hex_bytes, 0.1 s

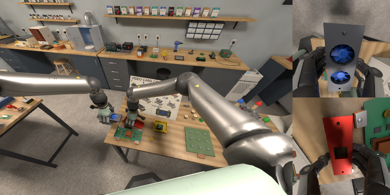R -103 686 397, -10 99 2, -38 -2 -92, 53, tips 0 -36 145, 23 35 146, 0 35 146, -23 35 147. L -252 595 370, 0 100 4, 20 -4 98, 50, tips 0 35 144, 23 -33 147, 0 -33 147, -23 -33 147. Base. Head -10 46. Camera 709, 0 72 69, 100 0 0

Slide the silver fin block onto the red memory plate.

7FF7FF7F3800800800B22800800800800800800800800800800800800800800800800800800B9F800800800800800800800800800800800800800800800800800
